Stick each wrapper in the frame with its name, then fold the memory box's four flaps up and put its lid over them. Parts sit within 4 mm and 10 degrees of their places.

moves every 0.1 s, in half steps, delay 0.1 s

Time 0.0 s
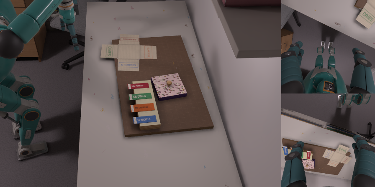C549 R436714512499600500458500591126t500425646i512574647m488574647e400672449 L425726599500600500542500409126t500575645i512426647m488426647e381676659

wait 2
B501497498
B502493495
B504490492
B505487490
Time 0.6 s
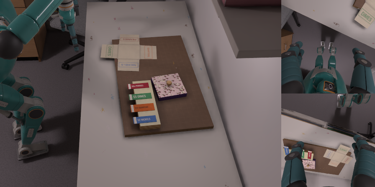C549 R437714510499600500459500591126t500425646i512574647m488574647e400672447 L427726597500600500541500409126t500575645i512426647m488426647e383676657

B505484488
B506481486
B507478484
B508476482
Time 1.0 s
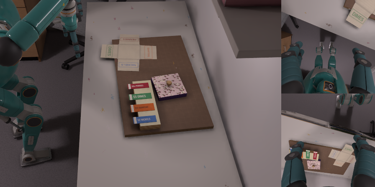C549 R440714500499600500462500593126t500425646i512574647m488574647e401672439 L433726587500600500538500407126t500575645i512426647m488426647e391676650

B509473480
B510471478
B510469477
B510467475
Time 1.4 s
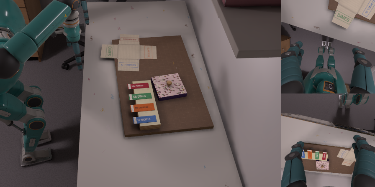C549 R445714483499600500468500595126t500425646i512574647m488574647e403672426 L444726570500600500532500405126t500575645i512426647m488426647e405676637

B511465474
B512464473
B512463472
B512462471
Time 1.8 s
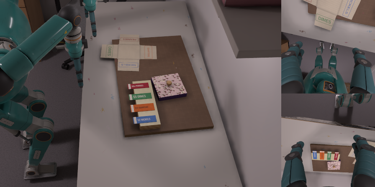C549 R450714461499600500476499597126t500425646i512574647m488574647e403672408 L456726548500600500524500403126t500575645i512426647m488426647e422676618

B512461471
B512461471
B512461471
B513461471
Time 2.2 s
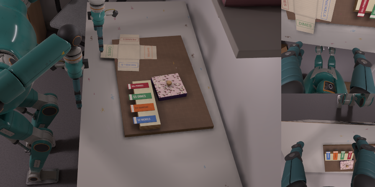C549 R453714436499600500485499599126t500425646i512574647m488574647e401672388 L466726523500600500515500401126t500575645i512426647m488426647e439676595

B513462471
B512462471
B511463472
B511464473
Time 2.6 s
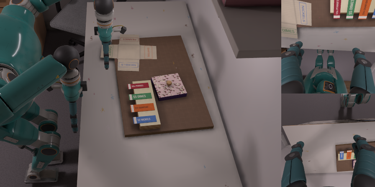C549 R454714412499600500494499600126t500425646i512574647m488574647e397672369 L475726497500600500506500400126t500575645i512426647m488426647e454676572

B511466474
B511468476
B510470478
B509471479
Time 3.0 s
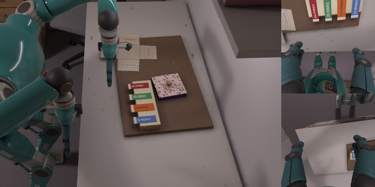C549 R452715391499600501502499600126t500425646i512574647m488574647e393672351 L480726474500600501499501400126t500575645i512426647m488426647e465676549

B508474480
B508477482
B507479484
B506482486
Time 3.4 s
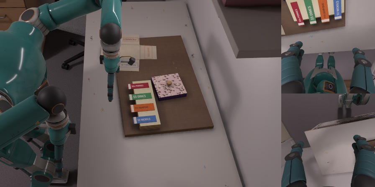C549 R450714375499600501507499600126t500425646i512574647m488574647e388672338 L483726456500600501493501400126t500575645i512426647m488426647e473676532

B505485489
B504488491
B503491493
B502494496
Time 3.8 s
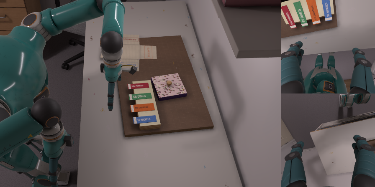C549 R449714366499600501511499599126t500425646i512574647m488574647e385672331 L484726446500600501489501401126t500575645i512426647m488426647e477676521

hold
hold
hold
hold
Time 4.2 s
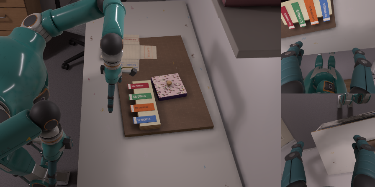C549 R448714365499600501511499599126t500425646i512574647m488574647e385672329 L484726445500600500489500401126t500575645i512426647m488426647e477676518

hold
hold
hold
hold
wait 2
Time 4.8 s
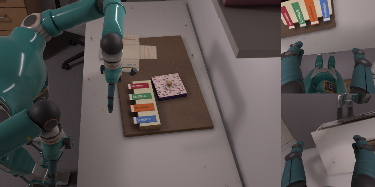C549 R448714365499600501511499599126t500425646i512574647m488574647e385672329 L484726445500600500489500401126t500575645i512426647m488426647e477676519

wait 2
L503502505t500493500i500507500m500507500
L506504513500498500500t500488500i500512500m500512500
L512506521500496500500t500488500i500512500m500512500
L516508528500496500500t500490500i500511500m500511500
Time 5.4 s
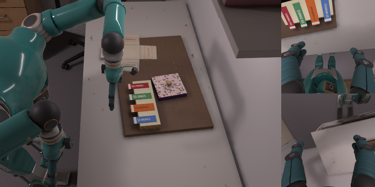C549 R448714365499600501511499599126t500425646i512574647m488574647e385672329 L485726446500600500490500401114t500567646i512435647m488435647e478676520

L520510534500496500500t500493500i500511500m500511500
L523510538500494500500t500495500i500511500m500511500
L522512541500494500500t500495500i500511500m500511500
L522514541500494500500t500494499i500511498m500511498
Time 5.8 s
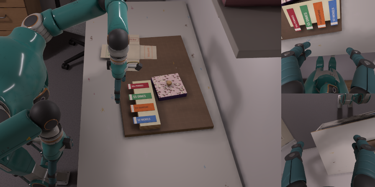C549 R448714365499600501511499599126t500425646i512574647m488574647e385672329 L489728454500600500494500400093t500558646i512448647m488448647e478678527

L522512541500494500500t500493500i500511494m500511494
L522514541500494500500t500492500i500512489m500512489
L524514540500494500500t500491499i500513486m500513486
L524514540500494500500t500491495i500511489m500511489
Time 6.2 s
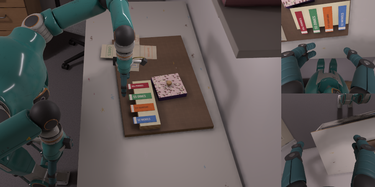C549 R448714365499600501511499599126t500425646i512574647m488574647e385672329 L494732463500600500498500400070t500550646i512463639m488463639e477681535

L522516541500494500500t500491492i500510494m500510494
L521516539500494500500t500491489i500503498m500503498
L523518538502494499500t500488487i500505499m500505499e492504527
L523518538502494499500t500490491
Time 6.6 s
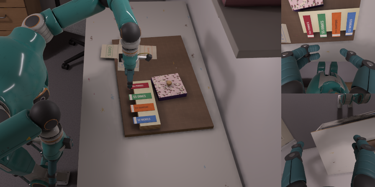C549 R448714365499600501511499599126t500425646i512574647m488574647e385672329 L499735472500600500503500400048t500537637i512473631m488473631e476683542

L521518539500494500500t500492495
L521520539500494500500t500496501i500501500m500501500
L521524536500494500500t500504504i500502500m500502500
L520526534500494500500t500497500i500500501m500500501
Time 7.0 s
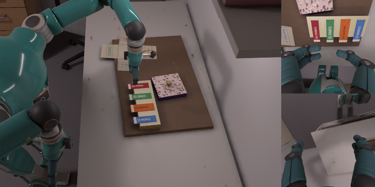C549 R448714365499600501511499599126t500425646i512574647m488574647e385673329 L504740480500600500508500400036t500528630i512475630m488475630e474685548

L520526534i500500501m500500501
L518528534500496500500i500499500m500499500
L517532529500494500500
L515536526
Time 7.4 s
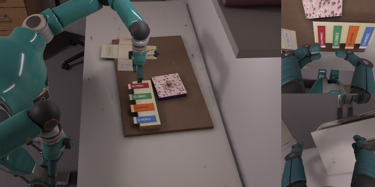C549 R448714365499600501511499599126t500425646i512574647m488574647e385673329 L508746488500600500511500401033t500526630i512476631m488476631e472689553

L510534519500498500500
L509532513500498500500
L506526508
L502520503
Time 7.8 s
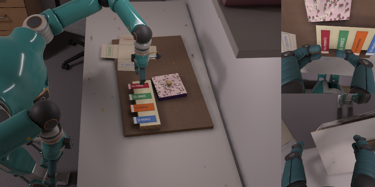C549 R448714365499600501511499599126t500425646i512574647m488574647e385673329 L510753492499600500513500401033t500526630i512475631m488475631e472692556

L501512502
L500508500
hold
L500502500
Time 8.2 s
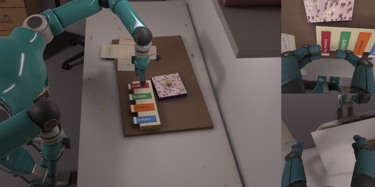C549 R448714365499600501511499599126t500425646i512574647m488574647e385673329 L510756492499600500513500401033t500526630i512475631m488475631e472694556

hold
hold
L497518502e498500504
L493534504501498497500
L492540506
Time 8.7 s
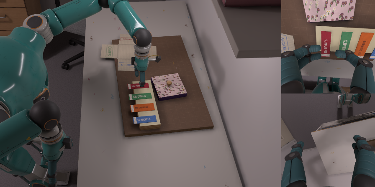C549 R448714364499600501511500599126t500425646i512574647m488574647e385672329 L510758493500600500513500401033t500526630i512475631m488475631e472694557

L492540506500500500500
L493530504
L496520505
L498510501
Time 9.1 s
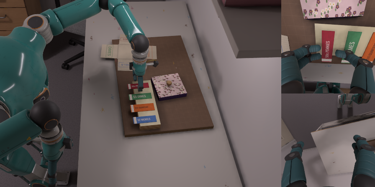C549 R448714365499600501511499599126t500425646i512574647m488574647e385672329 L508766494500600500514500401033t500526630i512475631m488475631e472697558

hold
hold
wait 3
L499504503500502500500
L499508503
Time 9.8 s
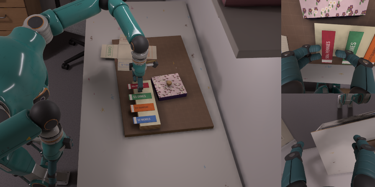C549 R448714365499600501511499599126t500425646i512574647m488574647e385672329 L508767494500600500513500401033t500526630i512475631m488475631e472697558

L499508503
L501506502
L500506500
L500508500
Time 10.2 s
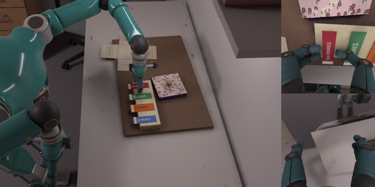C549 R448714365499600501511499599126t500425646i512574647m488574647e385672329 L508768494500600500513500401033t500526630i512475631m488475631e471698559

L500508500
L500500500
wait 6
L502500499
L502502499t500497500i500504500m500504500
Lt500496500i500505500m500505500
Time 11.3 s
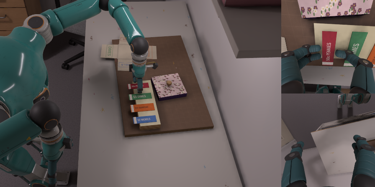C549 R448714365499600501511499599126t500425646i512574647m488574647e385672329 L508769494500600500513500401033t500525630i512475630m488475630e472698559

hold
Lt500497500i500505500m500505500
Lt500497500i500502500m500505500
Li500499500m500499500
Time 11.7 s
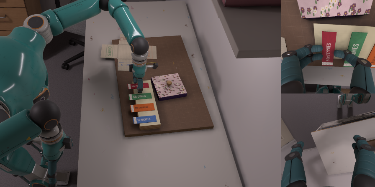C549 R448714365499600501511500599126t500425646i512574647m488574647e385672329 L508769494500600500513500401025t500522630i512480631m488480631e472698559

Lt500500499i500501499m500501499
Lt500499498i500503499m500503499
Lm500503499
Lt500498498m500504499
Lt500497499
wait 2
L499494498
L498486501m500503499
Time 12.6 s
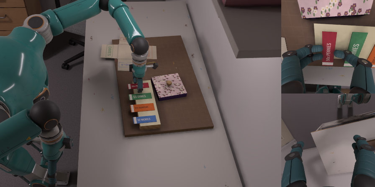C549 R448714365499600501511500599126t500425646i512574647m488574647e385672329 L508769494500600500513500401025t500522629i512480630m488480630e472698559

L498476508
L498466518500502500500
L496460538
L493460558500502500500
